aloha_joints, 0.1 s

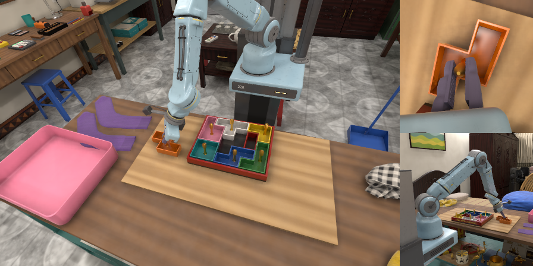R joints 28 49 16 104 -94 35 -71, 600 -234 56, 25 -43 -87, -87 -50 -1, 13. Torso joints 511. Base. Camera 1033 124 625, -62 -30 -72, -36 93 -8
[0.491, 0.849, 0.276, 1.813, -1.640, 0.617, -1.247, 0.18, 0.511, 0.000, 0.000, 0.000]

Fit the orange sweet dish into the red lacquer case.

[0.492, 0.842, 0.279, 1.815, -1.632, 0.618, -1.256, 0.10, 0.511, 0.000, 0.000, 0.000]
